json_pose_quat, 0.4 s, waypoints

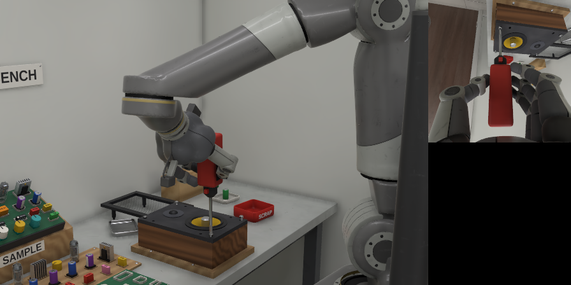R 402 70 1031, 20 -74 -64, 97 24 3, 35, tips 0 -28 174, 30 29 178, 0 30 177, -30 29 178. Base. Camera -342 869 1341, 66 -72 -23, -74 -68 1
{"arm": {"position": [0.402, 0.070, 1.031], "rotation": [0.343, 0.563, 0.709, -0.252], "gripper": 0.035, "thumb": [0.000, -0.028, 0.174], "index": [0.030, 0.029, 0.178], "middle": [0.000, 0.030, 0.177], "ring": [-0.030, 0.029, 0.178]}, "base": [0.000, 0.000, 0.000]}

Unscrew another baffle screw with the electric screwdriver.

{"arm": {"position": [0.402, 0.070, 1.024], "rotation": [0.339, 0.564, 0.710, -0.253], "gripper": 0.020, "thumb": [0.000, 0.008, 0.157], "index": [0.030, 0.007, 0.170], "middle": [0.000, 0.007, 0.170], "ring": [-0.030, 0.006, 0.171]}}
